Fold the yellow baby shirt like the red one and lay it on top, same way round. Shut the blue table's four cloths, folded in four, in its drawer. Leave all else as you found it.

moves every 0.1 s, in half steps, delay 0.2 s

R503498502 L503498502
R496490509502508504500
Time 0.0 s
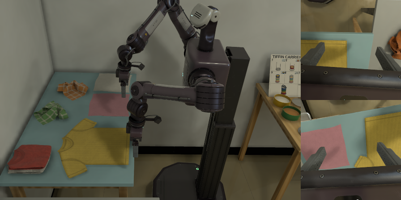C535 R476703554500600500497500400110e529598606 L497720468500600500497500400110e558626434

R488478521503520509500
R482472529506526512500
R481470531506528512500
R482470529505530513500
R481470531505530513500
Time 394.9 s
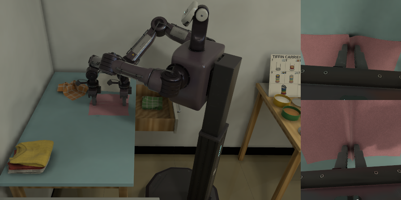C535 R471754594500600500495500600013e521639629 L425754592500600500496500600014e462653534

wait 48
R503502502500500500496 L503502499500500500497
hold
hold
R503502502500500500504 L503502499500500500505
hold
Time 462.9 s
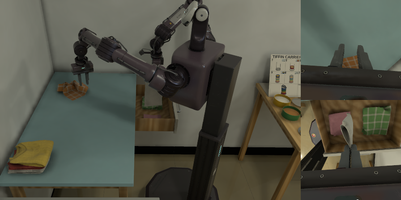C535 R517716612500600500495500600002e567615659 L416709577500600500411500454027e464628518

R503536499
R503520499
hold
hold
hold
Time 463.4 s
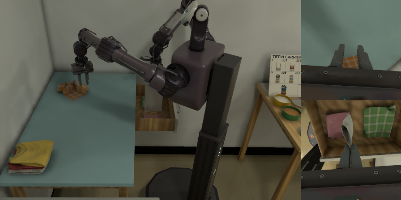C535 R517724612500600500496500600002e563619659 L416710577500600500411500454027e464628518

hold
hold
R500498500
hold
hold
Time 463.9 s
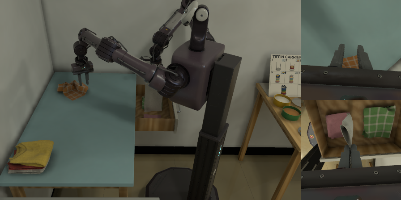C535 R517723612500600500496500600002e563619659 L416709577500600500411500454027e464628518

hold
hold
hold
hold
hold
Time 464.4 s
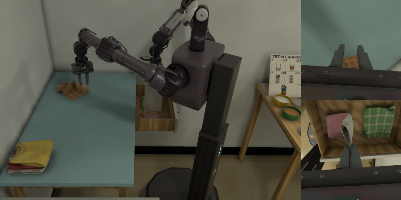C535 R516723612500600500496500600002e563619659 L416709577500600500411500454027e464628518

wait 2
R504502498
R505518496
R505538493
R505544482
R504540469
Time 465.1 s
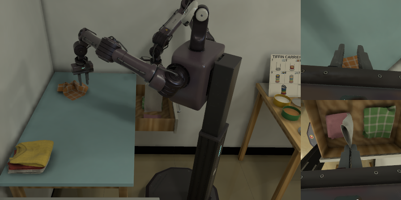C535 R517726612500600500495500600002e560621660 L416709577500600500411500454027e464628518

R503534463497500501500
R504530462496500499500
R504528462494500501500
R503528463494500501500
R503528463493500500500e471518490
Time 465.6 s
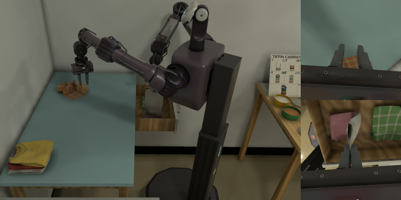C535 R517737603500600498496502600002e549627657 L416710577500600500411500454027e464628518

R503526463493500500500
R504528466494500501500
R504528466493500500500
R503528468493500500500
R503528468494500501500
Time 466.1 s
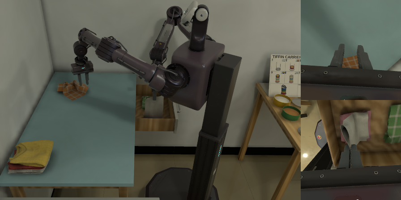C535 R518745594500600492496508600002e541633654 L416710577500600500411500454027e464628518

R504528469494500501500
R504526469493500500500
R502516480
hold
hold
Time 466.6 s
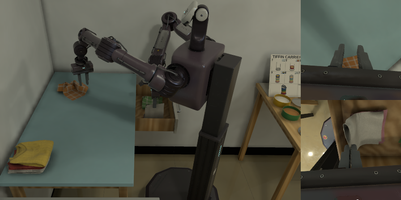C535 R518753585501599486496514599002e536640652 L416710577500600500411500454027e464628518

hold
hold
hold
hold
R502510504496500499500
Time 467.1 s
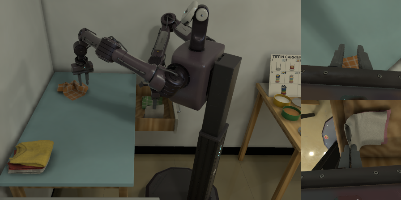C535 R518753585500599486496514599002e536640652 L416709577500600500411500454027e464628518

R502522508488500499500
R502528508486500500500
R500526510486500500500e527534531
R500524514486500500500e539546539
R499524519483500500500e553552546
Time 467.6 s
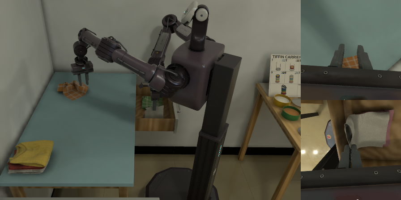C535 R518758586501598478496522597002e541646658 L416710577500600500411500454027e464628518

R501524523481500499500e555548540
R500524524481500499500e551538535
R500524524483500500500e545538526
R500526522483500500500e544540521
R500530522480500498500e534536514
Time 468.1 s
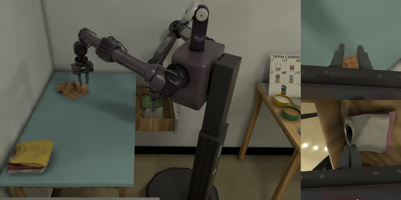C535 R517765593502592462496538592002e555658668 L416709577500600500411500454027e464628518

R500534524477500499500e534536511
R499534526478500500500e533542508
R499536526478500500500
R500540524478500500500
R500538522483500500500
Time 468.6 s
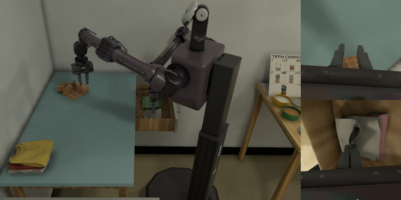C535 R517774600503583444497556583002e564669671 L416709577500600500411500454027e464628518

R501522513490500500500
R501506503
hold
hold
hold
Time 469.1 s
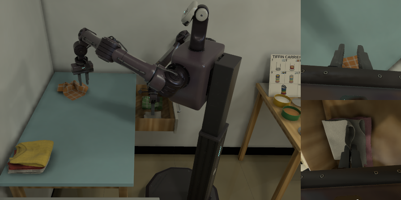C535 R517781604503576435496565576002e565672670 L416709577500600500411500454027e464628518

hold
R501498498500500500510
R501496498500500500512
R501494498
R501494498
hold
R502494501
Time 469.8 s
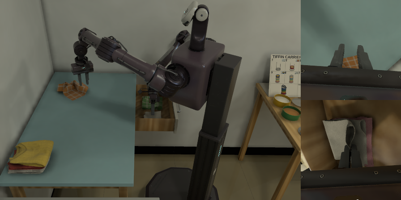C535 R517780604503576436497564576003e565672670 L416709577500600500411500454027e464628518

R502482511
R500468522
R499462526
R499460526503500499503
R501458520512500501500
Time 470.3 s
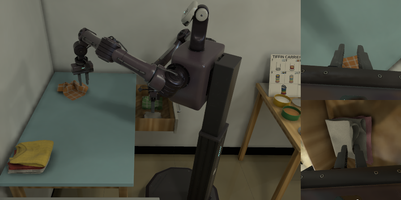C535 R516775607503576436496564576014e568668672 L416709577500600500411500454027e464628518

R499452516523500501505
R498448513526500501500
R497448515526500501508
R497450515529500500500e491456499
R495446511529500500500
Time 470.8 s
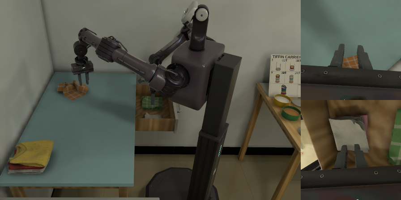C535 R516762613502586449496551586022e572658674 L416709577500600500411500454027e464628518

R490434500526500501500
R485420490526500501505
R485414487527500499500
R483414486527498499500e453436473
R483414486526498501500
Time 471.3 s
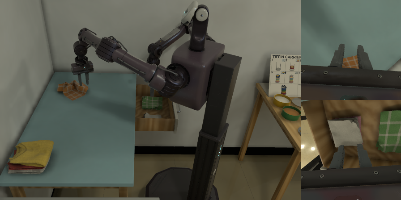C535 R512741613501597476496524597027e567645671 L416709577500600500411500454027e464628518

R485420487526500501500
R492450490516500501500
R501484496506500499503
hold
R502500501
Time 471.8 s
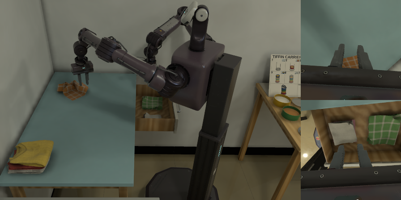C535 R509725611500600494496506600027e559632665 L416709576500600500411500454027e464628518

hold
hold
hold
hold
hold
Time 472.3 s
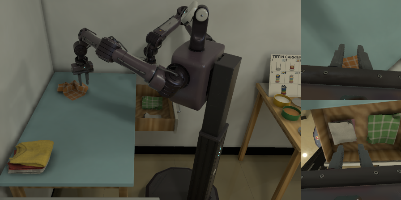C535 R509726611501600493496507600030e559633665 L416709577500600500411500454027e464628518

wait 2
L497500505497514501500
L489500512493528503500
L487500515492532504500
L487500515495532504500
L487500515495532504500
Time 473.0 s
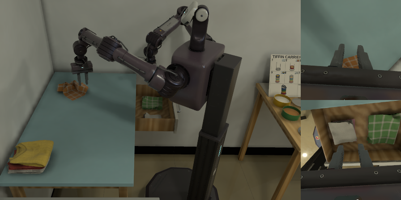C535 R509726611501600493496507600030e558633665 L414710579498600497406498466027e466628526

L486500513495534504500
L488500514493534503500
L488500514493532503500
L487500515494532505500
L486500513494532505500
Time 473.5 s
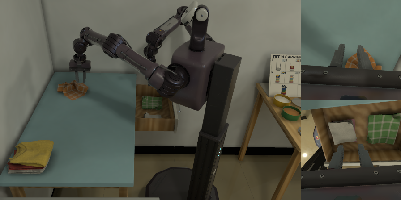C535 R509726611501600493496507600030e559633665 L410710583494600492400494498027e469630537

L485502511495532504500
L486502513495532504500e510554548
L488500511493530503500e515576559
L497504505496518502500e515552542
L504500501499508502500
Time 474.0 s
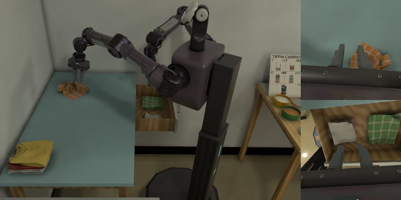C535 R509726611500600493496507600030e558632665 L405710588488599490405491529027e473640548

hold
hold
hold
hold
hold
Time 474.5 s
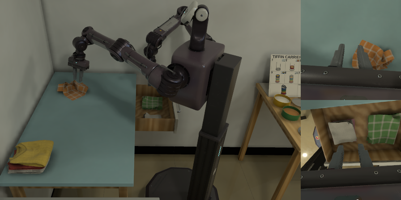C535 R509726611500600493496507600030e559632665 L404710589487598489407491535027e473641549

hold
L510500492
hold
hold
hold
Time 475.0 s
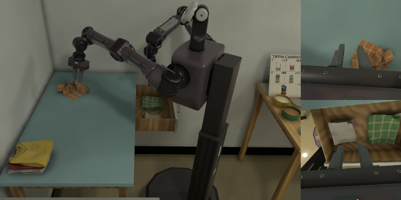C535 R509726611501600493496507600030e559632665 L405711589487598489407491534027e473641548

hold
L505500493
L504500488500498500500 B500500498
L502500482 B500501495
L501500477500496500500 B500501492
L500500471 B500501490
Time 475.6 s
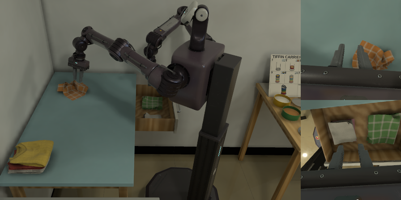C535 R509726611500600493496507600030e559632665 L405711589487598489407491534027e472640547

L501500467500496500500 B499502488
L500498461500494500500 B499502486
L497498454502492501500 B500502483
L496500453500492500500 B500503482
L493500454500492500500 B500503480
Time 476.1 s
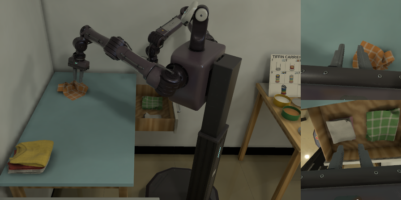C535 R513726614500600493501507600030e565632664 L405711588486598489406491534027e466636541

L494500452500490500500 B500503479
L495498448500490500500 B500503478
L493498447500492500500 B499503478
L491500446500490500500 B499503478
L493500447500490500500 B499503478
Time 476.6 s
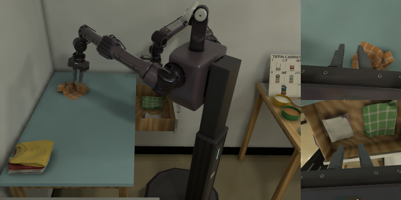C535 R518726617500600493510507599030e574633663 L404711587486598489406491534027e460633536

L494498449500490500500 B500504477
L494498449500490500500e492492470 B500504478
L492500451500492500500 B500503479
L493498454500492500500 B500502480
L495498458500492500500 B500502481
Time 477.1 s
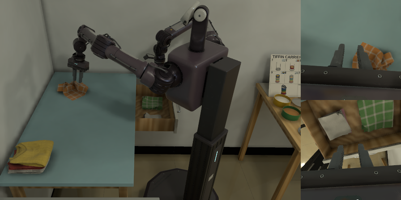C535 R523726620499600493518507598030e584633661 L404711586487599489406491533027e455630532

L496498463500494500500 B499503483
L497498466500494500500 B499502486
L497498469500494500500 B500502488
L498498474500496500500 B500502490
L498500482500498500500 B500501492
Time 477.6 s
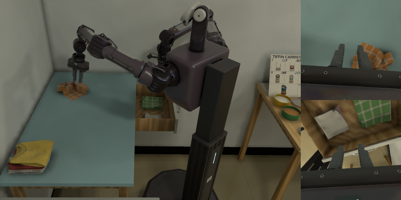C535 R528726621499600493524507597030e591633659 L405711586487599489406491533027e451630530

L499498487500498500500 B500500494
hold
L504498498
hold
hold
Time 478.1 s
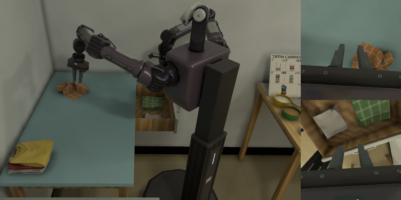C535 R529726622498600493526507596030e593633659 L405711586487599489406491533027e450630530

hold
hold
L495510507497514501500
L490522515496528502500
L486526517496534502500
L486526517496534502500
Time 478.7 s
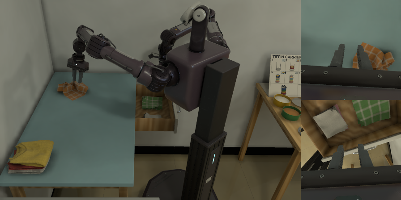C535 R529726622499600494526507596030e593633659 L403713587486598489409491540027e450631532

L487524515496534502500
L487524515496534502500
L486524517496532502500
L487526515496532502500
L488526518497534501500
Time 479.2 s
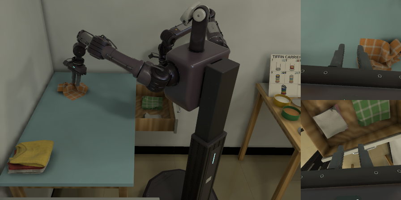C535 R529726622499600494526507596030e593633659 L399720592481598491427492568027e451635538

L488524518497534501500e502526528
L487524515496532502500e500534524
L487524515496532502500e501536527
L486526517496534502500e502538526
L488526518496534502500e505534525
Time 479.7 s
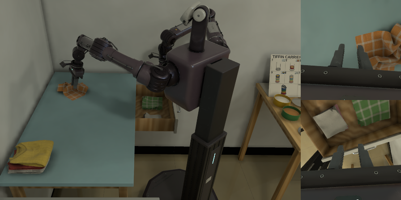C535 R529726622499600493526507596030e593633659 L394728597478597493452495588027e451641543

L489526516496532502500e506534526
L488524518496532502500e508536527
L487524515496534502500e510536528
L490522515496532502500e509538526
L494512508497518501500e505528521
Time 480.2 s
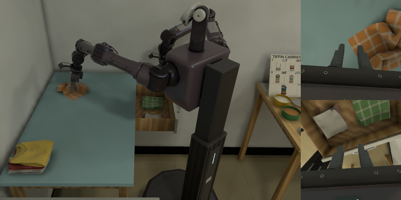C535 R529726622498600493526507596030e593633659 L390736603475597497482499598027e452649548

L500502500500506500500
hold
hold
hold
hold
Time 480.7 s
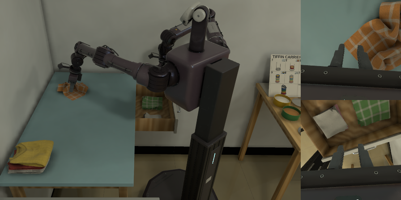C535 R529726622499600493526507596030e593633659 L388738604474597499495500600027e452652549

L506498499
L504498501
hold
hold
hold
L501522498
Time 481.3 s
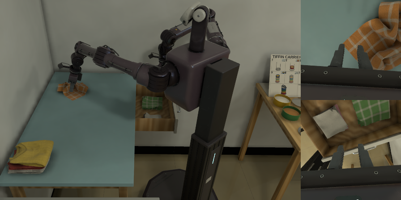C535 R529726622499600493526507596030e593633659 L388738605474597499494500600027e453652550

L497544501
L496554499
L496550499e527562538
L499534497e524552531
L503518495e516528519
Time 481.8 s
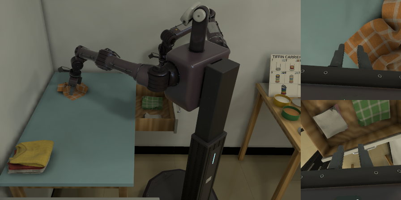C535 R529726622499600493526507596030e593633659 L387748605474597498494500600027e456662555

L505508496
L506506495
L506508495
L506508495
hold
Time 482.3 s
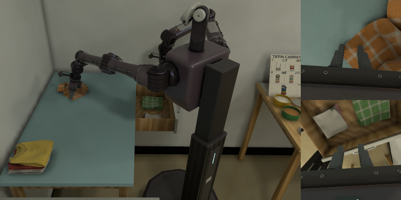C535 R529726622498600493526507596030e593633659 L386753606474597499494500600027e458666557

L506502495
hold
hold
L506502495500500500495
hold
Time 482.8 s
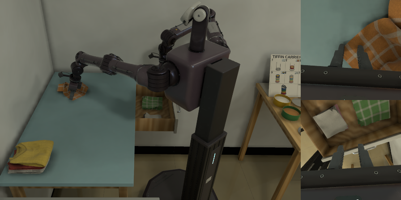C535 R529726622498600493526507596030e593633659 L386754606474597498494500600027e458667558

hold
hold
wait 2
L506502495500500500495
hold
hold
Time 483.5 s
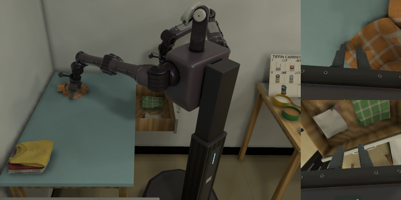C535 R529726622498600493526507596030e593633659 L386754606474597498494500600017e459667558

hold
L508502496500500500495
hold
hold
hold
